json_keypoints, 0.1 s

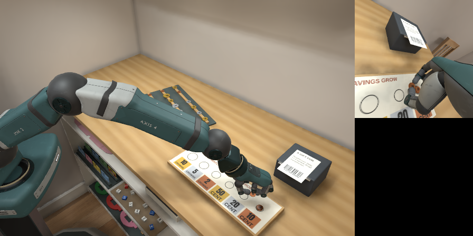R 784 -71 35, -1 0 -100, 99 -12 -1, 5, tips 18 32 107, 18 60 108, 7 45 63. Camera 605 -563 694, -3 80 -60, 100 0 -6
{"arm": {"points": [785.3, -71.5, 154.9, 771.6, -69.6, 35.0, 796.5, -72.6, 34.7], "thumb": [17.8, 32.2, 106.8], "index": [18.2, 59.9, 108.1], "middle": [6.5, 44.8, 63.0]}}

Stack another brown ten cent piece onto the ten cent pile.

{"arm": {"points": [796.6, -96.9, 150.7, 786.6, -95.0, 30.8, 806.3, -97.9, 30.7], "thumb": [18.0, 38.1, 104.3], "index": [19.2, 54.2, 105.5], "middle": [6.5, 44.8, 62.9]}}
